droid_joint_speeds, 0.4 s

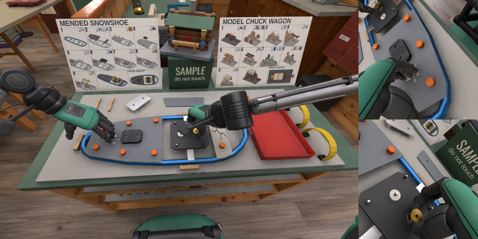R joints 120 48 -127 135 46 -55 84, 409 -84 879, -1 -2 -100, 94 34 -1, 17, tips 17 30 124, 24 61 125, 6 63 125, -9 40 61, -21 40 55. L joints 32 64 -23 116 89 -89 -54, 397 265 883, 0 23 -97, 0 97 23, 96, tips 15 12 123, 21 -106 124, 4 -106 125, -13 -107 122, -28 -104 102. Torso joints 232. Base. Head -3 43. Camera 139 -6 1277, 63 -4 -78, -6 -100 1

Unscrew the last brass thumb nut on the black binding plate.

[0.44, -0.01, -0.48, -0.30, 1.34, 1.12, -2.32, 0.98, -0.003, -0.002, 0.000, -0.001, -0.003, -0.002, 0.000, 0.000, 0.000, -0.001, 0.001, -0.006, -0.002, 0.000, -0.006, 0.01, 0.00, 0.00, 0.01, 0.01, -0.01, 0.01, 0.00, 0.000, 0.000, 0.000, 0.000, 0.000, 0.000, 0.002, 0.001, 0.000, 0.000, 0.000, 0.000, 0.000, 0.000, 0.000, -0.005, 0.000, 0.000, 0.000, 0.00, 0.00]
